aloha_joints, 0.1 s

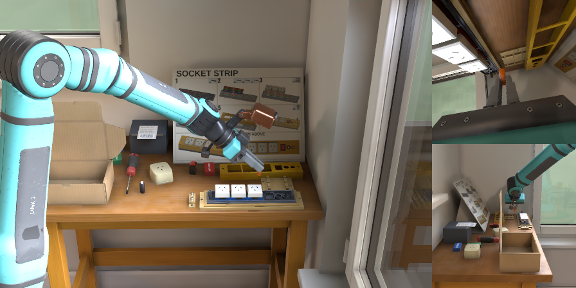R joints 3 8 117 -64 38 95, 768 -161 88, 46 -57 -68, 78 63 0, 10. Base. Camera -410 -989 918, 68 57 -47, 64 -77 0
[0.055, 0.142, 2.044, -1.112, 0.655, 1.659, 0.09, 0.000, 0.000, 0.000]

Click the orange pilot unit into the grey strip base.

[0.164, 0.172, 2.041, -1.157, 0.545, 1.617, 0.00, 0.000, 0.000, 0.000]
